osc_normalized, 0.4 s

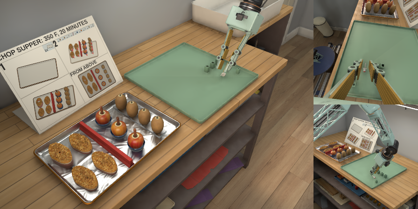R 740 -128 63, -1 51 -86, 100 0 0, 27. Camera 211 810 728, 54 -53 -65, -71 -71 -1

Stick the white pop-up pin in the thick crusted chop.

[0.002, -0.058, 0.034, 0.377, -0.007, -0.008, 0.69]
